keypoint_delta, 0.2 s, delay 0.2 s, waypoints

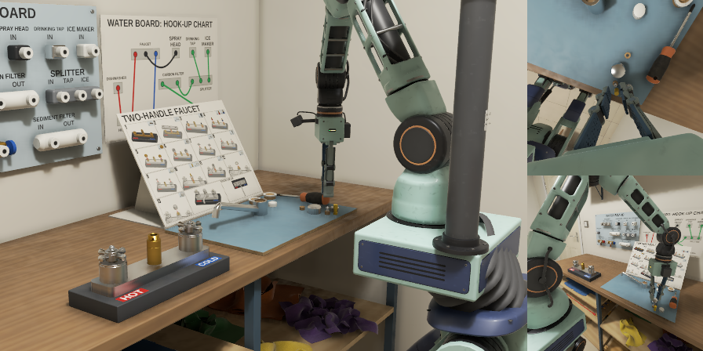R 165 387 1638, 0 100 -1, -6 1 100, 22. Base. Camera 467, 0 21 98, 100 -1 0

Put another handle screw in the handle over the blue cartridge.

R500504499499500502501500502 B501501500
